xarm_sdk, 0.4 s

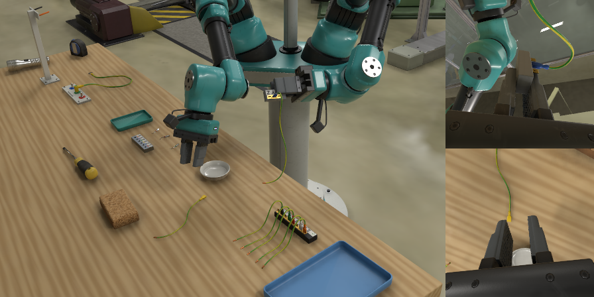R 899 -101 902, 44 -10 -89, -19 -98 2, 24. L 782 90 1050, 52 -84 14, 59 47 66, 13. Camera 1874 280 1574, -81 -25 -53, -26 96 -6
right.set_servo_cartesian([898.9, -100.8, 901.6, 178.5, -26.7, -10.0])
right.set_gripper_position(214)
left.set_servo_cartesian([782.4, 90.1, 1050.0, 78.0, 47.7, 22.5])
left.set_gripper_position(119)

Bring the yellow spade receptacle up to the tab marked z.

right.set_servo_cartesian([924.6, -95.9, 867.4, 179.7, -29.1, -22.9])
left.set_servo_cartesian([782.6, 89.8, 1049.8, 78.0, 47.7, 22.4])
left.set_gripper_position(4)
